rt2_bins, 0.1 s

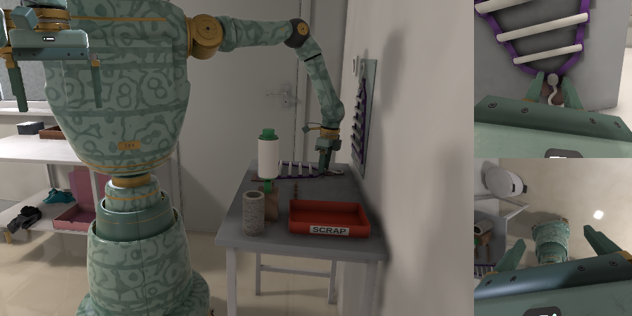R 427 -112 339, 0 0 -100, 0 -100 0, 110. L 128 666 23, -7 -5 -100, -56 83 0, 34. Base. Camera 1089 -22 416, -90 33 -30, 35 94 -1

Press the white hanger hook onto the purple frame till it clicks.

0 128 128 128 128 128 128 0 127 128 129 128 128 128 175 128 128 128
